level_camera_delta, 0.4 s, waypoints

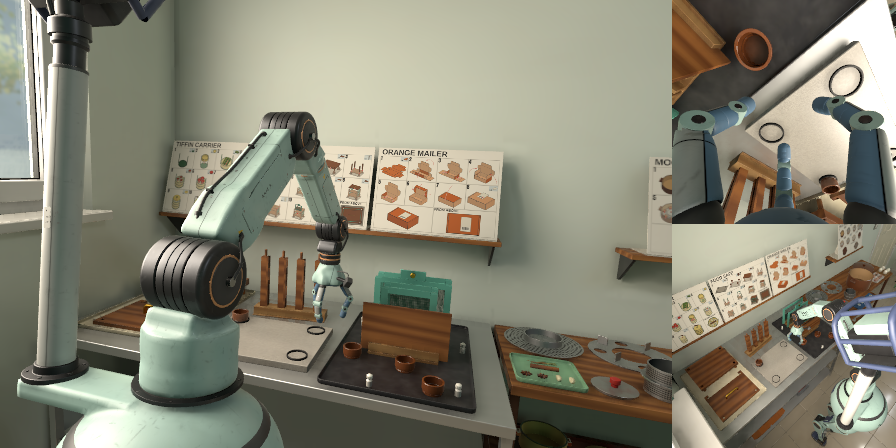R -5 417 1125, -1 100 0, -99 -1 -10, 73, tips 0 -45 147, 39 22 147, -39 22 147. Base. Camera 533, 1 14 99, 100 -5 0

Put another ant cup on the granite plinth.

R576513470499512499501t500500500i500500500m500500500 B500500500
